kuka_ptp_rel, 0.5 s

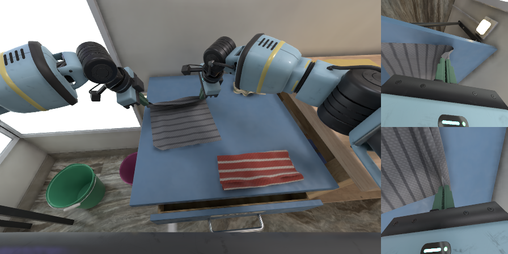R joints 118 14 -92 66 -100 69 -49, 678 -48 178, 30 16 -94, 92 20 33, 2. L joints 116 42 -87 98 77 -67 -22, 611 167 204, 36 -24 -90, 93 21 32, 1. Torso joints 357. Base. Head 0 52. Camera 206 0 572, 62 0 -79, 0 -100 0

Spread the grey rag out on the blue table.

R: PTP_REL {A1 -1.80, A2 2.38, A3 -1.22, A4 5.54, A5 -0.44, A6 0.80, A7 3.43}
R: GRIP(4.2)
L: PTP_REL {A1 -4.37, A2 1.63, A3 -1.47, A4 5.82, A5 -3.22, A6 1.55, A7 5.21}
L: GRIP(0.0)
